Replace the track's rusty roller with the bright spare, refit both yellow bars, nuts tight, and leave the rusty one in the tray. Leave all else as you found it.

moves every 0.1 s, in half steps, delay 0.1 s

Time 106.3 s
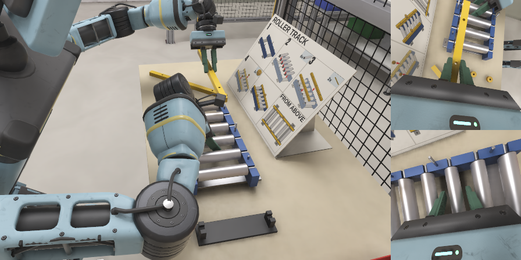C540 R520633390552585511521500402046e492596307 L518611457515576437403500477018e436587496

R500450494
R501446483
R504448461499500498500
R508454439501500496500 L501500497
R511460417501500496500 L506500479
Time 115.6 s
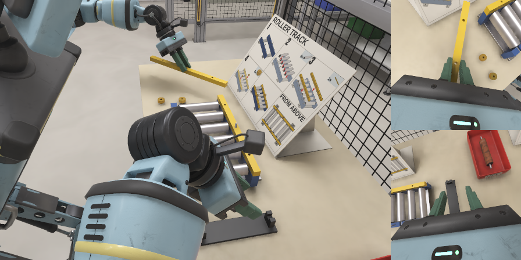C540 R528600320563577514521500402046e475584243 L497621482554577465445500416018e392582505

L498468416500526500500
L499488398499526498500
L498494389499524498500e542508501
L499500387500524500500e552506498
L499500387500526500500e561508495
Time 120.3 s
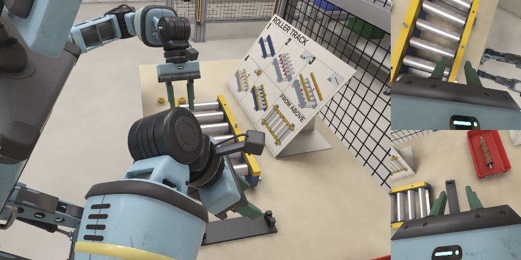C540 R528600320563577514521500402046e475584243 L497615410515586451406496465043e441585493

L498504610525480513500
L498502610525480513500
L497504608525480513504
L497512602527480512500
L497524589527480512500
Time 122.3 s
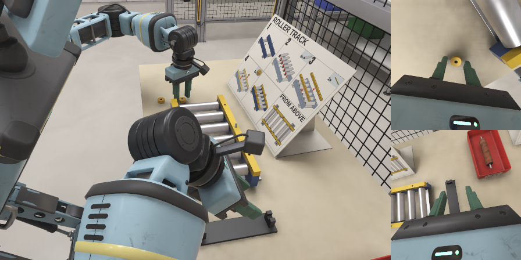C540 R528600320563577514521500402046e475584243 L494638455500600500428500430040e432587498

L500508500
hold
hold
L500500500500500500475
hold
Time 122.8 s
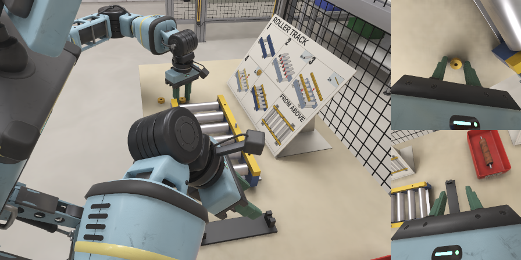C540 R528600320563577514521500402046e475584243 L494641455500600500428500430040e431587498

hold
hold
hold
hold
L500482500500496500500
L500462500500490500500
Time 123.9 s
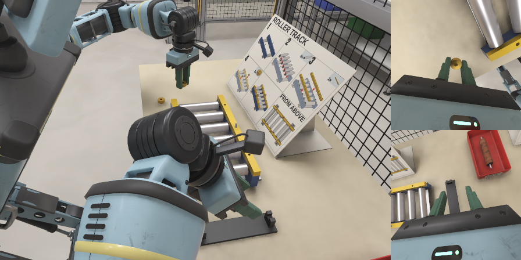C540 R528600320563577514521500402046e475584243 L495621454500600500444500417025e433582497

L538462448500466500500
L552482433500468500500
L559494422500468500500
L562502417502466499500
L562502417502466499500
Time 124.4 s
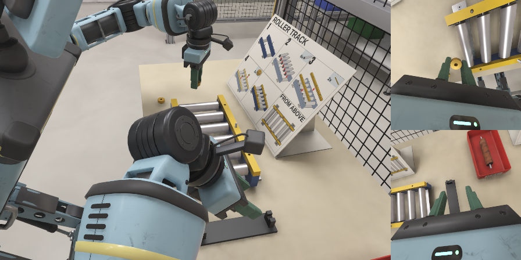C540 R528600320563577514521500402046e475584243 L508614438499600500473500404025e449577487

L562500417499468498500
L562500417499468498500
L560500418499466498500
L560502420499466498500
L558506425502468499500
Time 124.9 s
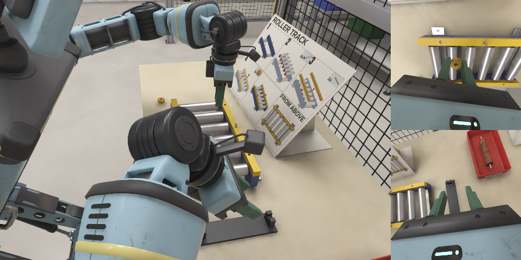C540 R528600320563577514521500402046e475584243 L525614416500600500504500400025e467576467

L550512434502470499500
L537516450499474498500
L524520469499480498500
L511514488
L503506497
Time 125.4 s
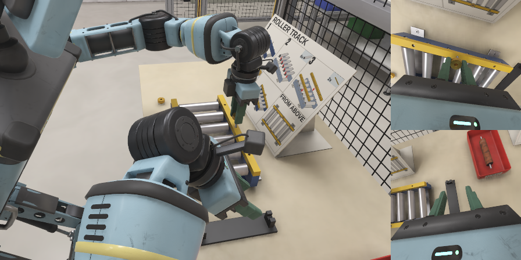C540 R528600320563577514521500402046e475584243 L535618403500600500527500404025e476576450

hold
hold
L500506500
L502514499
L500518500
L500518500
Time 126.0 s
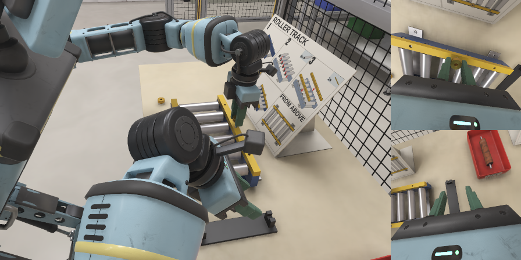C540 R528600320563577514521500402046e475584243 L536620403500600500527500404025e476577449

L500520500
L500524500
hold
L501518502
hold
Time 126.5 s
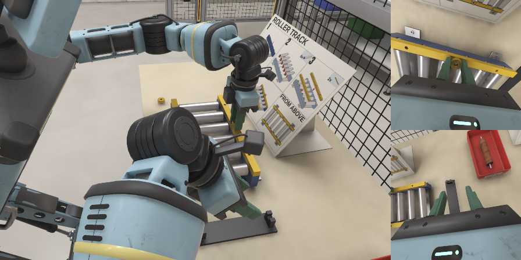C540 R528600320563577514521500402046e475585243 L535623402500600500527500404025e477579449

hold
L503502501500542500500e498492501
L503502501498586501500
L503502501497606499500
L503502501497608499500
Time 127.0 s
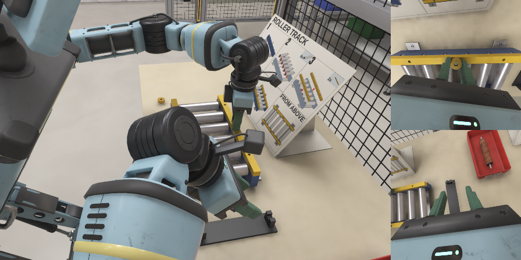C540 R528600320563577514521500402046e475584243 L535623403500600500487500401025e476578449

L503502501498608501500
L503502501498608501500
L502502499498608501500
L502502499496608501500
L502502499496610501500
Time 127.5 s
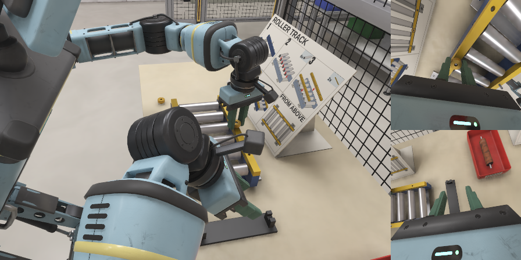C540 R528600320563577514521500402046e475584243 L535623403501600501410501456025e476578449

L500502500498608501500
L500502500498608501500
L499502498499608503500
L499502498498610501500
L499502498498608501500
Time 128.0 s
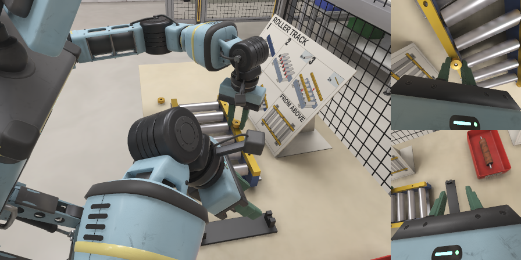C540 R528600320563577514521500402046e475584243 L536623403501600500414500551025e476579450

L498502501499608503500
L498502501498608501500
L498502501498606501500
L498502501498606501500
L498502501498606501500e499494503
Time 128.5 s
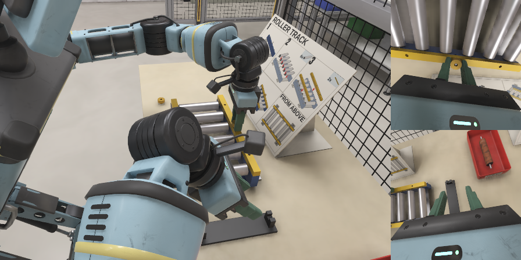C540 R528600320563577514521500402046e475584243 L536624402500600500496500600025e477579449

L498500501498600501500
L499500503501564502500
L497500503501524502500
hold
hold
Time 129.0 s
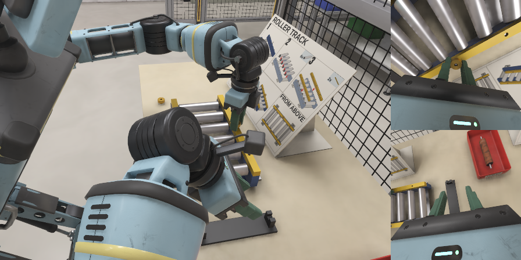C540 R528600320563577514521500402046e475584243 L536624402500600500552500585025e476579449

L499502503500498500510
hold
L499500503
hold
L500498500501476502500
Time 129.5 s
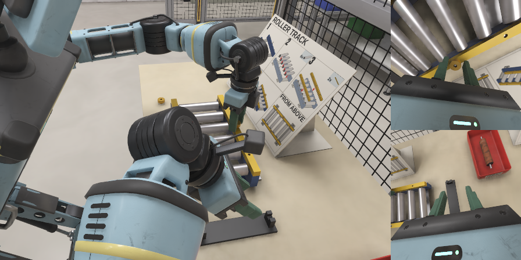C540 R528600320563577514521500402046e475584243 L536624403500600500552500586035e476579450

L500500500501432502500
L499500498500400500500
L500500500502388499500
L500498500502386499500
L500498500502388499500
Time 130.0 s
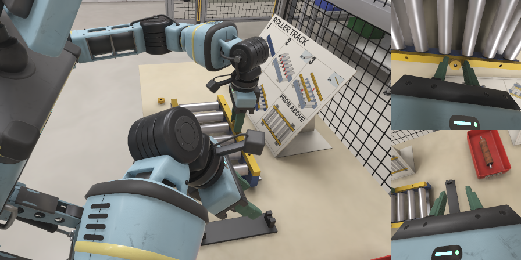C540 R528600320563577514521500402046e475584243 L536624403500600500480500598035e476579449

L500498500500388500500
L500500500500388500500
L500500500502388499500
L500500500502388499500
L500498500502388499500
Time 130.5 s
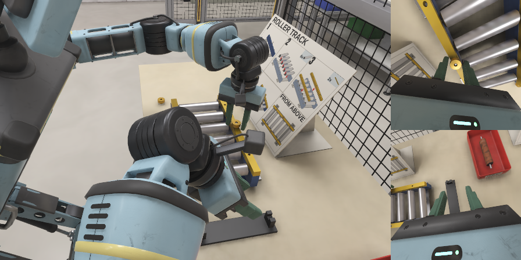C540 R528600320563577514521500402046e475584243 L536623403500600500405500533035e476579449

L500500500500388500500
L500500500500388500500
L500500500502388499500e501492497
L500498500502386499500
L500498500502388499500
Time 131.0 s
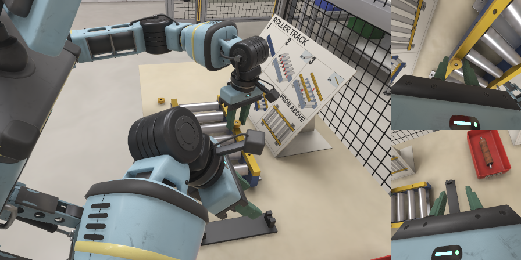C540 R528600320563577514521500402046e475584243 L536623403500600500424500435035e476578450

L500502500500388500500
L500502500500388500500
L500500500502388499500
L500500500503388501500
L500500500503388501500
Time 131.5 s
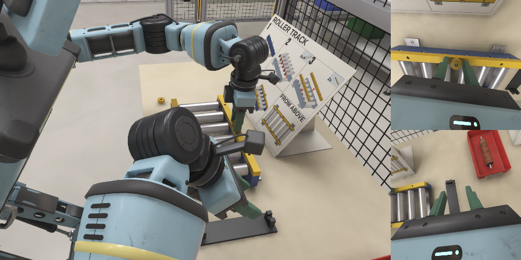C540 R528600320563577514521500402046e475584243 L536623403500600500518500402035e476578450

L500500500502388499500
L500500500502388499500
L500500500500388500500
L500500500500386500500
L500500500502388499500e500492500
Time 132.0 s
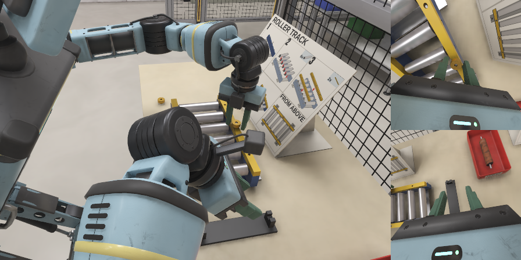C540 R528600320563577514521500402046e475584243 L536623403500600500594500465035e476578449

L500500500502388499500
L500498500502388499500
L500500500500412500500
L500500500500456500500
hold
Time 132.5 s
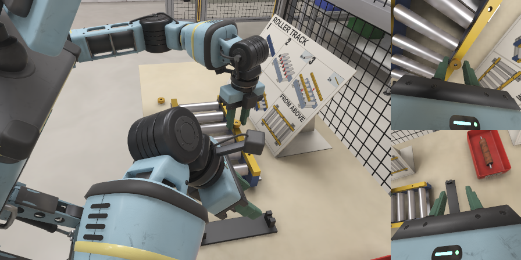C540 R528600320563577514521500402046e475584243 L536623403500600500585500553035e476577450

hold
L500500500500500500480
hold
hold
hold
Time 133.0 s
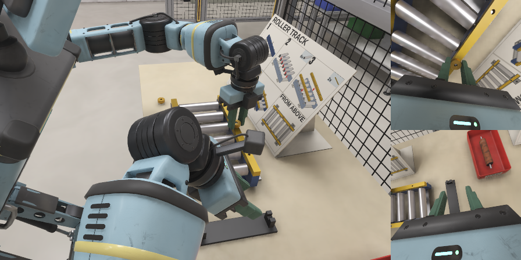C540 R528600320563577514521500402046e475584243 L536623403500600500584500554024e476577450

L500500500500526500500
L500500500498570501500
L500500500498600501500
L500500500498610501500
L500502500500612500500
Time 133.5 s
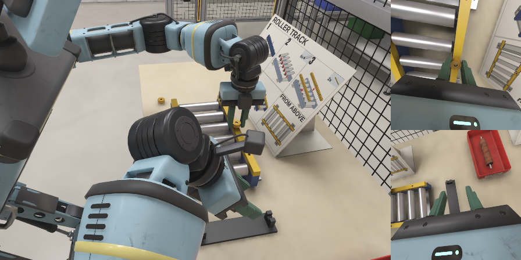C540 R528600320563577514521500402046e475584243 L536623403500600500600500503024e476578450

L500502500500612500500
L500502500498612501500
L498502501498612501500
L498502501498614501500
L498502501498614501500
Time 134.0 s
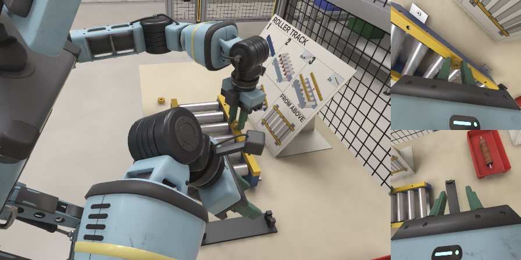C540 R528600320563577514521500402046e475584243 L536623403500600500554500416024e476578449

L498502501498612501500
L498502501498612501500
L499502503498612501500
L499502503498612501500e497496505
L499502503498612501500
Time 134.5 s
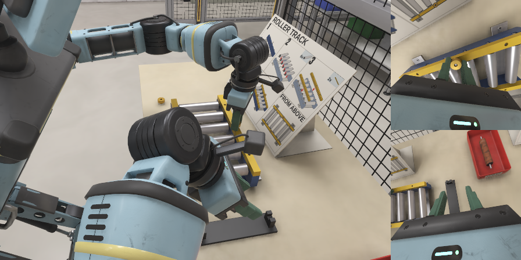C540 R528600320563577514521500402046e475584243 L536623402501600500454501411024e476579449

L499502503499612503500
L499502503499612503500
L499502503499614503500
L499502503499614503500
L499502503499612503500
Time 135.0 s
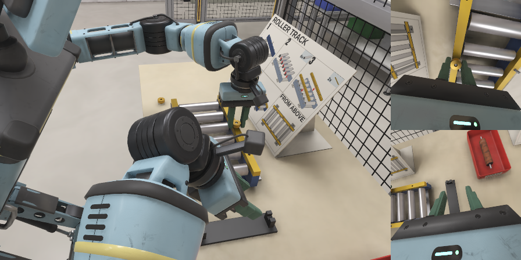C540 R528600320563577514521500402046e475584243 L536623402501600500400501495024e476579450

L499502503499612503500
L501502502498612501500
L501502502498612501500
L501502502500612500500
L501502502500612500500
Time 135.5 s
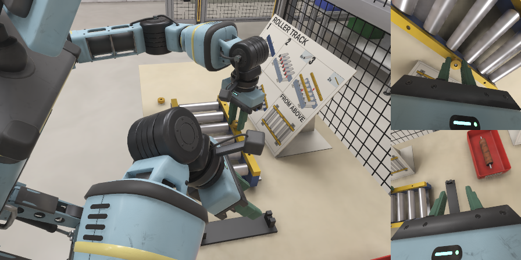C540 R528600320563577514521500402046e475584243 L535623402500600500445500584024e476579449

L501502502498612501500
L501502502498612501500
L501502502498612501500
L501502502498588501500
L501502502498544501500
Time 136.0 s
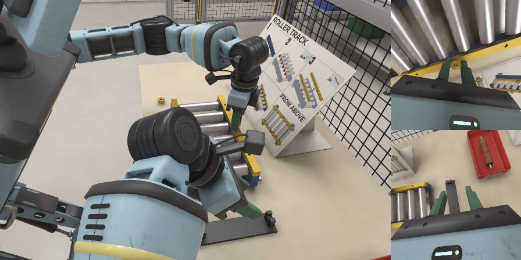C540 R528600320563577514521500402046e475584243 L535623403500600500543500590024e477579449

hold
hold
L501502502500500500510
hold
hold
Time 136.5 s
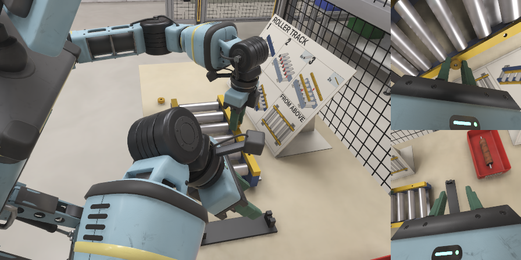C540 R528600320563577514521500402046e475584243 L536624403500600501553499585033e476579449

hold
L499498498498492501500
L499498498500454500500e500494500
L500500500502412499500
L500500500502392499500
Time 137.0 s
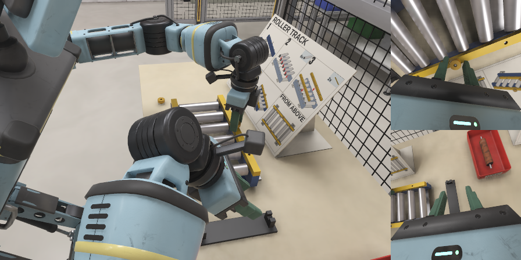C540 R528600320563577514521500402046e475584243 L536624403500600500531500595034e476579450

L500498500500388500500
L500500500500388500500
L500500500500386500500
L500500500502388499500
L500500500502388499500
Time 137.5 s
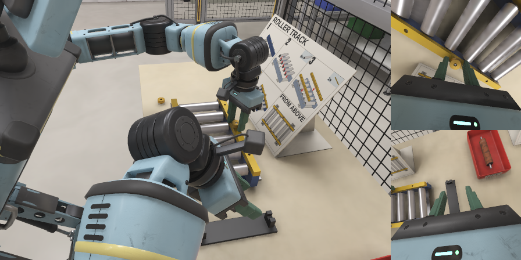C540 R528600320563577514521500402046e475584243 L536623403500600500434500575034e476579450

L500500500500388500500
L500500500500388500500e500492500
L500500500502388499500
L501498497502388499500
L500500500502388499500
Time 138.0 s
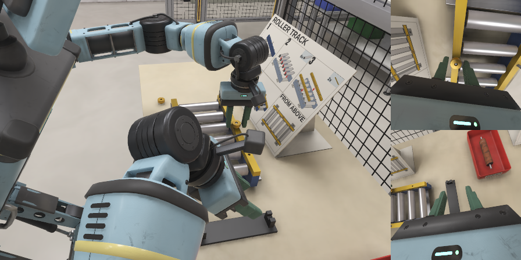C540 R528600320563577514521500402046e475584243 L536623403500600500402500482034e476578450

L500500500500386500500
L500500500500386500500
L500500500502388499500
L500500500502388499500
L500500500502388499500
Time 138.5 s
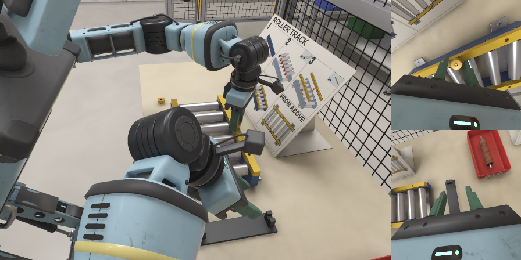C540 R528600320563577514521500402046e475584243 L536623403500600500466500406034e476578450

L500500500500388500500
L500500500500388500500
L500500500501388502500
L500500500503388501500
L500500500502388499500e500490500
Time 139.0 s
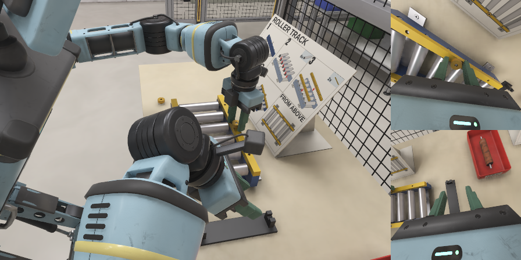C540 R528600320563577514521500402046e475584243 L536623403500600500564500423034e476579450

L500500500502388499500
L501500502502388499500
L500500500500388500500
L500500500500388500500
L500500500500394500500
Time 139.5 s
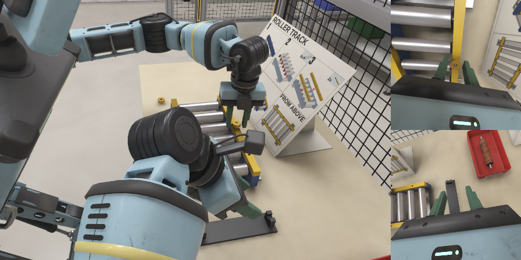C540 R528600320563577514521500402046e475584243 L536623403500600500599500517034e476577450

L500500500501434502500
L500500500501476502500
hold
L500500500500500500481
hold
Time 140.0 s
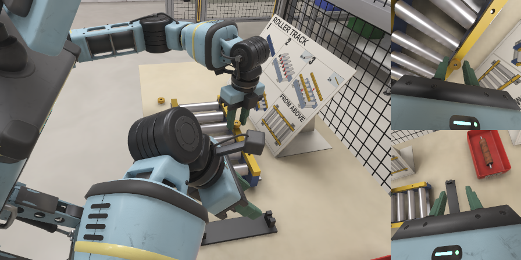C540 R528600320563577514521500402046e475584243 L536623403500600500584500554034e476577449

hold
hold
L501500502499508498500
L501500502499546498500
L501500502500588500500
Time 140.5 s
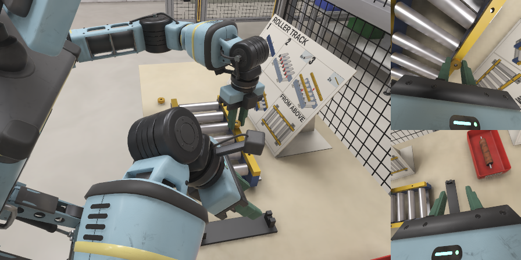C540 R528600320563577514521500402046e475584243 L536623403500600499587500549024e476578450

L500500500500610500500
L500500500500612500500
L500500500498612501500
L500502500498612501500
L500502500498612501500
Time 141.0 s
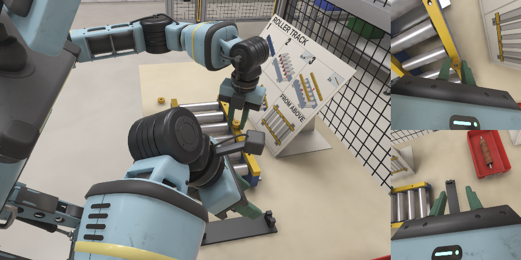C540 R528600320563577514521500402046e475584243 L536623403500600500588500453024e476578449

L498502501498612501500
L498502501498614501500
L498502501498614501500
L498502501498612501500
L499502503498612501500
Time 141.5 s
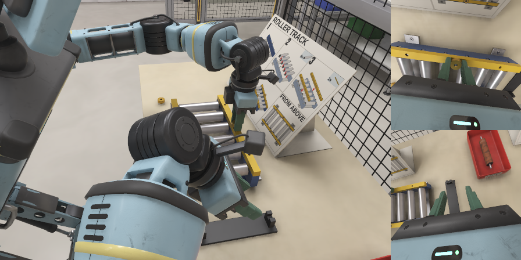C540 R528600320563577514521500402046e475584243 L536623402500600501504501400024e477579449

L499502503496612501500
L499502503496612501500
L499502503498612501500
L499502503498612501500
L499502503499612503500e497494503
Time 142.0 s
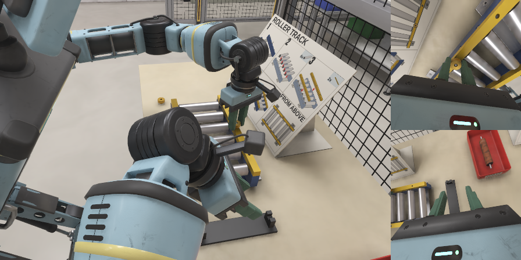C540 R528600320563577514521500402046e475584243 L536624402501600500416501446024e476579449

L499502503499612503500
L499502503499612503500
L499502503499612503500
L499502503498612501500
L501502502498612501500
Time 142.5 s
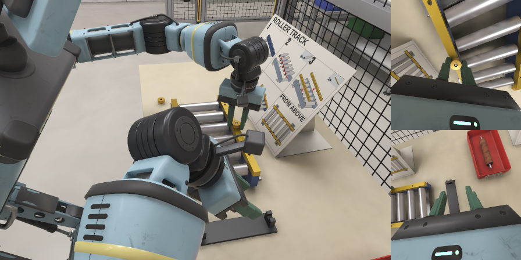C540 R528600320563577514521500402046e475584243 L536624402500600500411500545024e476579450

L501502502500612500500
L501502502500612500500
L501502502498612501500
L501502502498614501500
L501500502498614501500
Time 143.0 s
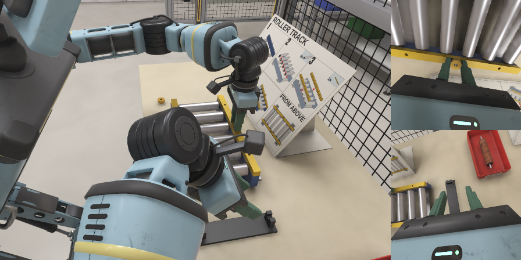C540 R528600320563577514521500402046e475584243 L535624402500600500494500600024e476579450

L501500502498606501500
L501500502498566501500
hold
hold
hold
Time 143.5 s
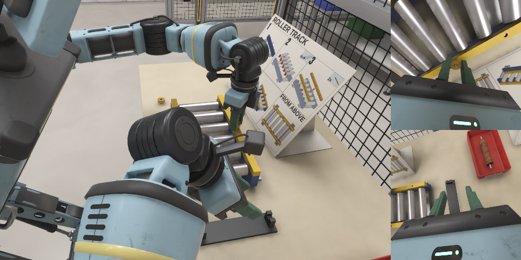C540 R528600320563577514521500402046e475584243 L536624403500600500552500585024e476579449

L501500502500500500510
hold
hold
hold
L499500498498476501500
L499500498500432500500
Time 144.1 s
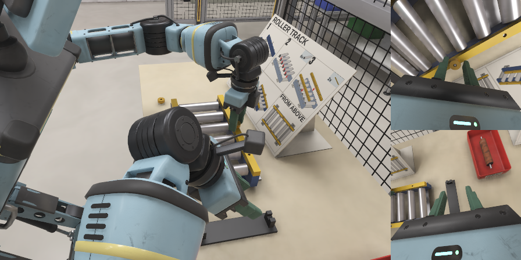C540 R528600320563577514521500402046e475584243 L536624403500600501553500585034e476579449

L500500500502402499500
L500500500502394499500e500494500
L500500500500392500500
L500500500500392500500
L500500500502392499500
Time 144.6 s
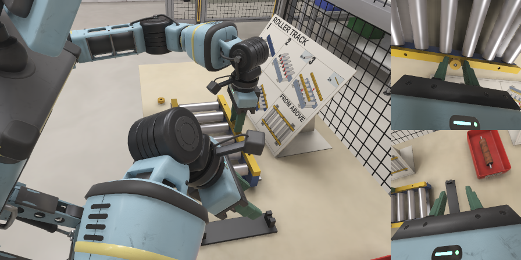C540 R528600320563577514521500402046e475584243 L536624403500600500474500596034e476579450

L500500500502392499500
L500500500500392500500
L500500500500390500500
L500500500502392499500
L500500500502392499500
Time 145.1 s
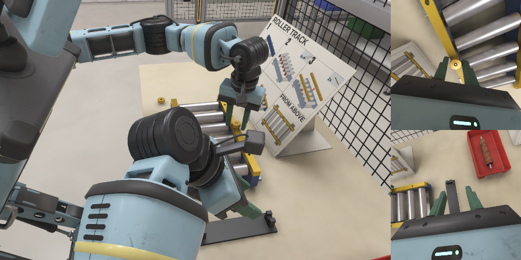C540 R528600320563577514521500402046e475584243 L536624403500600500404500529034e476579450

L500500500500392500500
L500500500500392500500
L500500500502392499500e500494500
L500500500502392499500
L500498500502392499500
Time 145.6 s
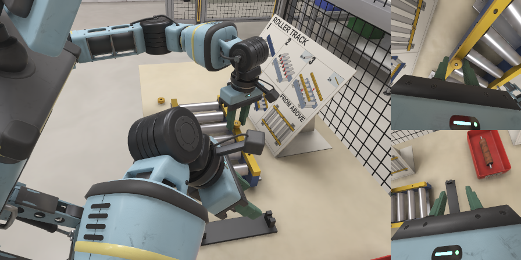C540 R528600320563577514521500402046e475584243 L536624403500600500424500435034e476579450

L500500500500392500500
L500500500500392500500
L500500500503392501500
L500500500503392501500
L500500500502390499500
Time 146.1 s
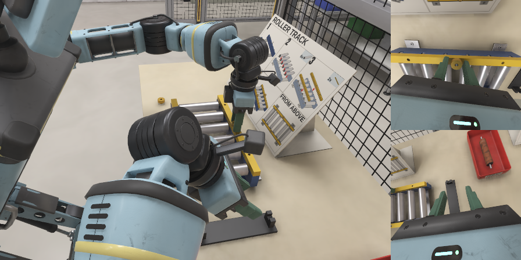C540 R528600320563577514521500402046e475584243 L536624403500600500513500401034e476579450

L500500500502416499500
L500500500500458500500
hold
hold
L500500500500502500481
